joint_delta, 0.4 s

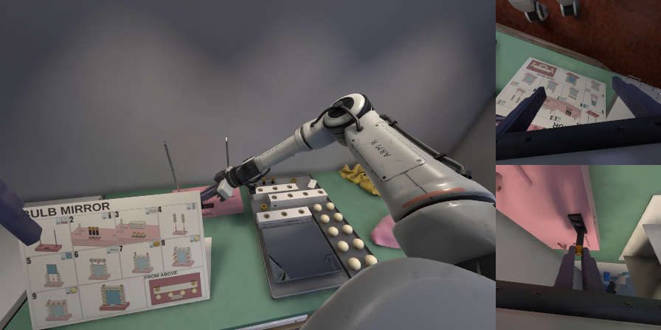R joints 105 40 -146 82 -145 -14 -113, 645 -202 95, 56 55 -62, -70 71 0, 13. L joints 134 34 -105 95 127 -98 59, 412 154 380, 0 0 -100, 0 100 0, 128. Torso joints 398. Base. Head -37 33. Camera 140 -53 567, 67 -51 -54, -60 -80 0

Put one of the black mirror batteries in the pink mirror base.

R492502504499500503495488 L501500501501501500501500 B500500500 E500500
